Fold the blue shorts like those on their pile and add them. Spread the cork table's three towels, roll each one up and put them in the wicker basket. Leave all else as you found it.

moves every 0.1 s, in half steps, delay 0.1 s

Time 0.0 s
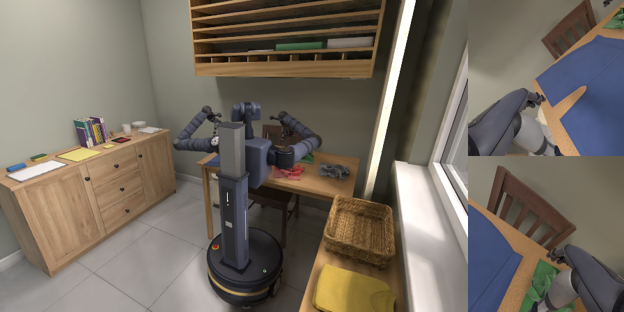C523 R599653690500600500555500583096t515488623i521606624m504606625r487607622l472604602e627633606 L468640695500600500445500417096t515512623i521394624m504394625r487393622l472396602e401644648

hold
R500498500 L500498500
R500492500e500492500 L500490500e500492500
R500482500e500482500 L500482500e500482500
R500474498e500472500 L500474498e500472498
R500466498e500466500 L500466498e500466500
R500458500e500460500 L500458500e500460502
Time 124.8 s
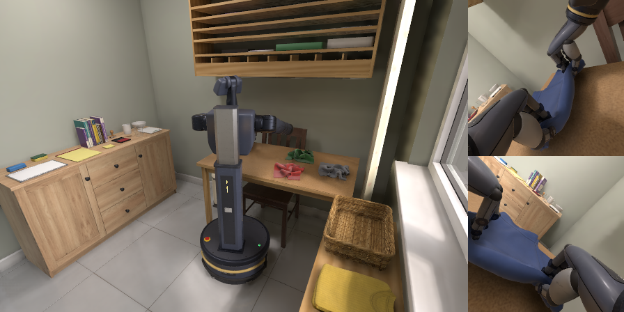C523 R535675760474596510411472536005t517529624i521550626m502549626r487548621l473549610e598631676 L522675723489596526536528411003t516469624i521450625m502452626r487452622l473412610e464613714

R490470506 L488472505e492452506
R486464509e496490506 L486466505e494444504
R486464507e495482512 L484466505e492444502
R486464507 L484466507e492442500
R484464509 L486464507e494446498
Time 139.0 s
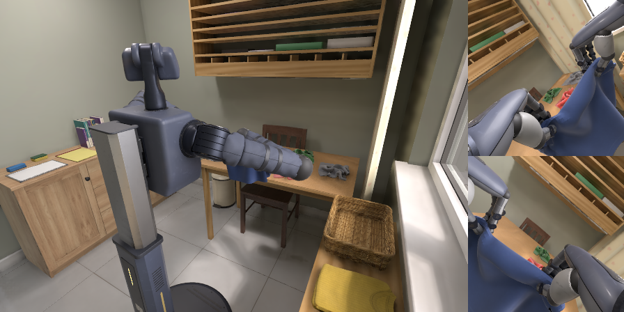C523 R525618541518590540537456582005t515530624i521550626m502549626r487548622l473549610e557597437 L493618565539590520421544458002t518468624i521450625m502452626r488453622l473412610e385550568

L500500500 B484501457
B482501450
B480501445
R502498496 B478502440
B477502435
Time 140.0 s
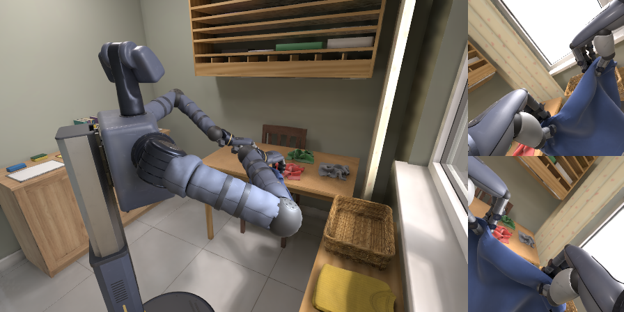C523 R543618472533590528569456558005t514530624i521550626m502549626r487548622l473549610e526597365 L523618508544590501410544496002t519468624i521450625m502452626r488453622l473412610e428551558

B471503418
B471503419
B471503419
R498498500 B470503418
B471503419
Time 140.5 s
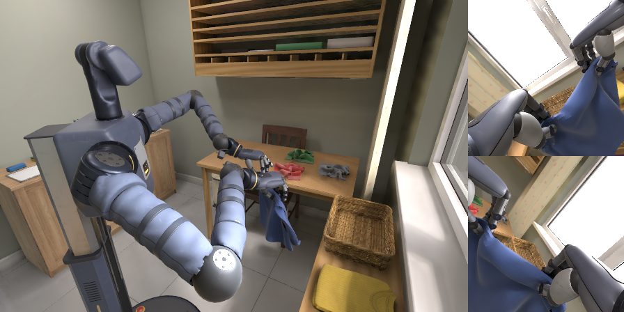C523 R536618423541590517583456534005t514530624i521550626m502549626r487548622l473549610e486597326 L528618462542590487414544525002t519468624i521450625m502452626r488453622l473412610e454551540

B472503421
B473503424
B473503427
B475502431
B477502436
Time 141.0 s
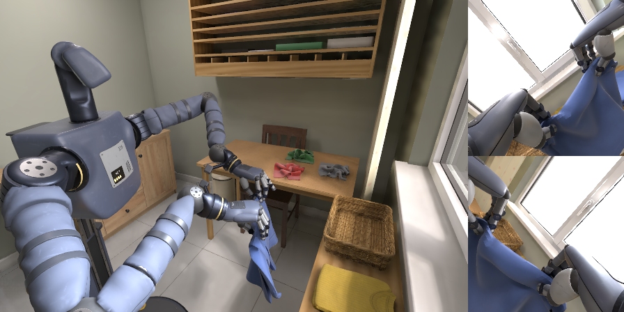C523 R514618379544590503590456507005t514530624i521550626m502549626r487548622l473549610e438597302 L520618419536590475425544550002t519468624i521450625m502452626r488453622l473412610e472550516

B478502439
B479502443
B481502450
R500498502 L500498504 B484502456
B486501461
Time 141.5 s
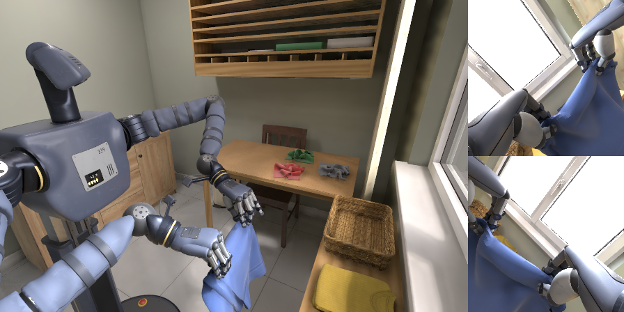C523 R489618352543590493589456486005t514530624i521550626m502549626r487548622l473549610e397597295 L504618390529590467439544566002t519468624i521450625m502452626r488453622l473412610e480550495

B488501467
L504500504 B491501473
B493501479
B495501484
R500500502 L504500504 B498501491
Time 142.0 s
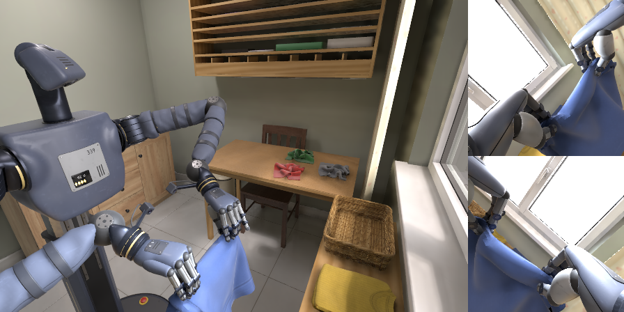C523 R475618341542590488587456476005t514530624i521550626m502549626r487548622l473549610e377597295 L493618377525590464447544572002t519468624i521450625m502452626r488453622l473412610e482551484

B503501496
R502500502 L504500504 B512501498
B524501496
B536500491
B546500487
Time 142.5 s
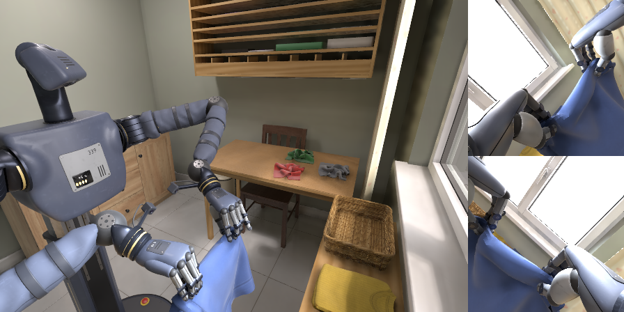C523 R479617340543590488587456476005t514530624i521550626m502549626r487548622l473549610e382597293 L497617376526590464447544572002t520468624i521450625m502452626r488453622l473412610e485551483

B554499490
B560499490
B564499491
B565498493
B564498494
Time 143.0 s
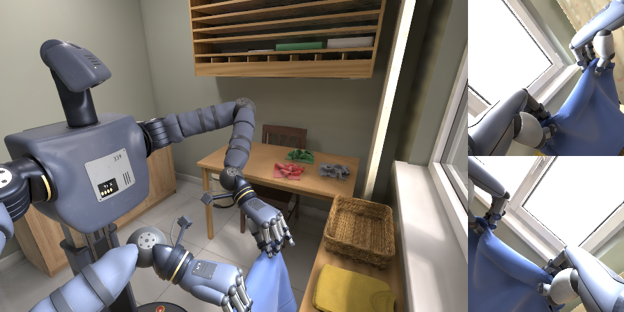C523 R505618325542590488586456475005t514530624i521550626m502549626r487548622l473549610e407597279 L524618361525590464447544573002t520468624i521450625m502452626r488453622l473412610e512551468

B561498496
B555498497
B546498498
B537498500
B526498502
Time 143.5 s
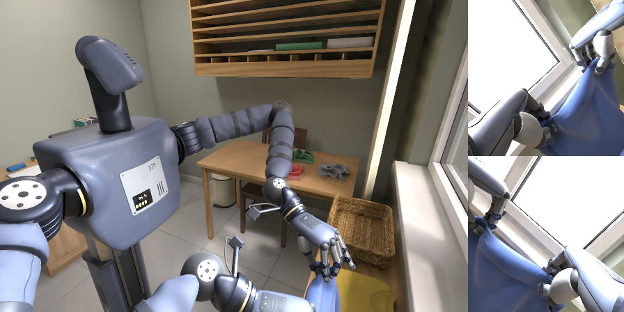C523 R532618308542590488586457474005t514530624i521550626m502549626r487548622l473549610e433597264 L551618344524590464448544573002t520468624i521450625m502452626r488453622l473412610e541551451

B514498503
hold
hold
hold
hold
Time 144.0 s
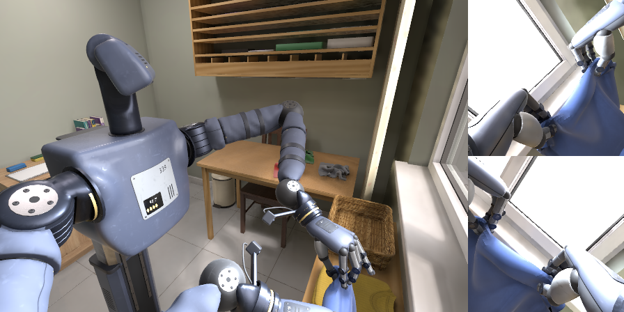C523 R538618305542590488586456474005t514530624i521550626m502549626r487548622l473549610e439597261 L557618341525590464448544573002t520468624i521450625m502452626r488453622l473412610e547551448

hold
L502500498 B500500500
hold
L498498502
R498498502
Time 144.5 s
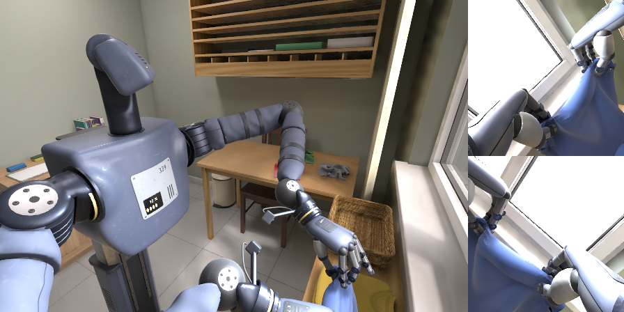C523 R538618305542590488586456475005t514530624i521550626m502549626r487548622l473549610e439597261 L557618341525590464448544573002t520468624i521450625m502452626r488453622l473412610e547551448

hold
hold
hold
hold
hold
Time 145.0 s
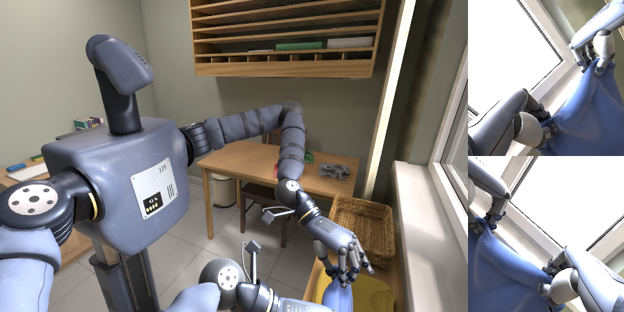C523 R538618306542590488586456475005t514530624i521550626m502549626r487548622l473549610e439597261 L557618341525590464448544573002t520468624i521450625m502452626r488453622l473412610e547551448

hold
hold
hold
hold
hold
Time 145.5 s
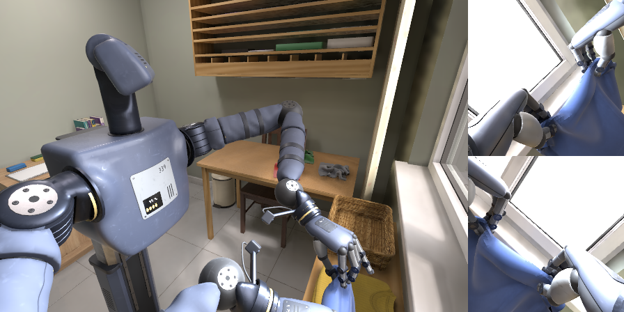C523 R538618306542590488586456475005t514530624i521550626m502549626r487548622l473549610e439597261 L557618341525590464448544573002t520468624i521450625m502452626r488453622l473412610e547551448

hold
hold
hold
hold
hold
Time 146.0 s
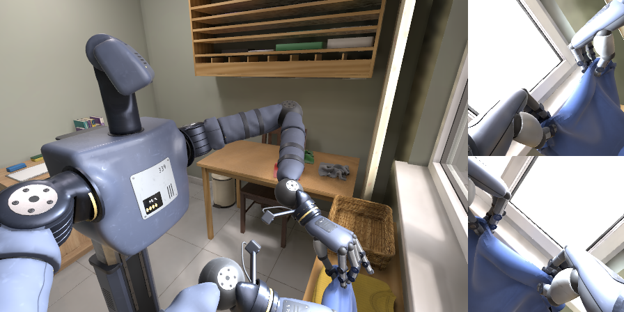C523 R538618306542590488586456475005t514530624i521550626m502549626r487548622l473549610e439597261 L557618341525590464448544573002t520468624i521450625m502452626r488453622l473412610e547551448

hold
hold
hold
hold
hold
